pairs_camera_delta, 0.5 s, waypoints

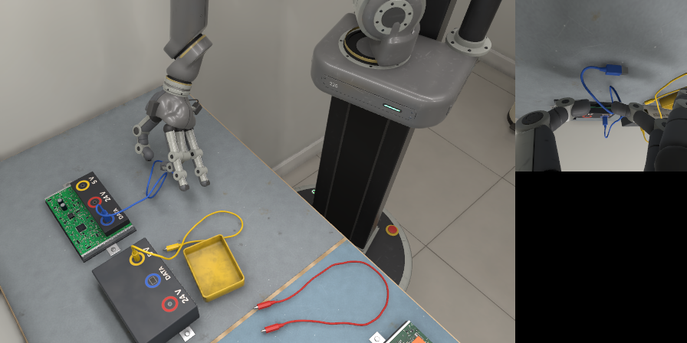R -236 -18 1040, -32 89 31, 78 44 -45, 32, tips 0 -29 158, 30 125 157, 0 26 160, -30 119 162. Camera 1701, 1 -63 -77

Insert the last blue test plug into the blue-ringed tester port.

position x=+16 y=-7 z=+4 rotation rx=+3.5 ry=-21.7 rz=-27.9 grip=-1 thumb thumb_x=+0 thumb_y=+0 thumb_z=+0 index index_x=+0 index_y=+0 index_z=+0 middle middle_x=+0 middle_y=+0 middle_z=+0 ring ring_x=+0 ring_y=+6 ring_z=-6
